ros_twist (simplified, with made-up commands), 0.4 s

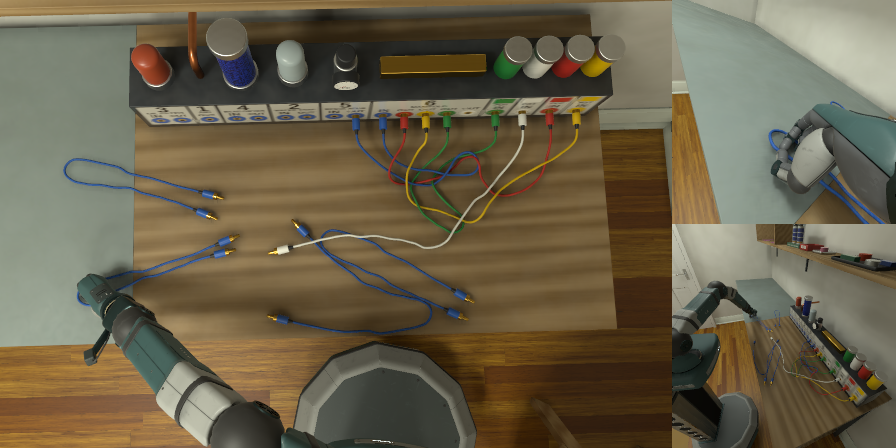R 278 705 7, -23 25 -94, 68 73 3, 0, tips 18 38 106, 19 52 108, 7 45 66. Base. Camera 366 235 1276, 13 2 -99, 19 -98 1

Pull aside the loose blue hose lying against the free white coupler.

twist: {linear: {x: -0.039, y: 0.124, z: 0.000}, angular: {x: 0.01, y: 0.01, z: 0.10}}
gripper: {position: 0.000}
thumb: {thumb_x: 0.000, thumb_y: 0.000, thumb_z: 0.000}
index: {index_x: 0.000, index_y: 0.000, index_z: 0.000}
middle: {middle_x: 0.000, middle_y: 0.000, middle_z: 0.000}
cmd_vel: {linear: {x: 0.000, y: 0.000}, angular: {z: 0.000}}
